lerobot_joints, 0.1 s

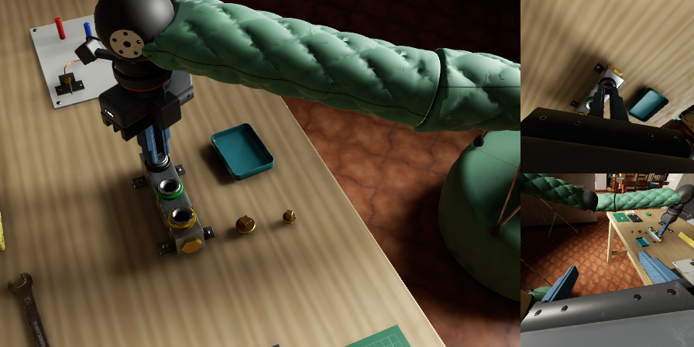R joints 25 34 -6 126 -82 81 -47, 628 -168 259, 10 92 -38, 97 0 26, 110. L joints 67 18 -44 51 -133 102 -39, 1048 242 68, 0 1 -100, -85 -53 0, 11. Torso joints 654. Camera 1066 825 693, -18 -62 -76, -97 25 2
{"right_j1.pos": 24.9, "right_j2.pos": 34.4, "right_j3.pos": -6.1, "right_j4.pos": 126.2, "right_j5.pos": -82.0, "right_j6.pos": 81.2, "right_j7.pos": -46.6, "right_grip.pos": 100, "left_j1.pos": 67.0, "left_j2.pos": 17.6, "left_j3.pos": -44.0, "left_j4.pos": 51.2, "left_j5.pos": -132.5, "left_j6.pos": 102.0, "left_j7.pos": -38.5, "left_grip.pos": 10, "t1.pos": 653.8}

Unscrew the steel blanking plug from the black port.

{"right_j1.pos": 24.8, "right_j2.pos": 34.4, "right_j3.pos": -6.1, "right_j4.pos": 126.3, "right_j5.pos": -82.1, "right_j6.pos": 81.2, "right_j7.pos": -46.7, "right_grip.pos": 100, "left_j1.pos": 66.0, "left_j2.pos": 16.6, "left_j3.pos": -40.7, "left_j4.pos": 51.2, "left_j5.pos": -135.5, "left_j6.pos": 103.1, "left_j7.pos": -14.3, "left_grip.pos": 0, "t1.pos": 654.5}
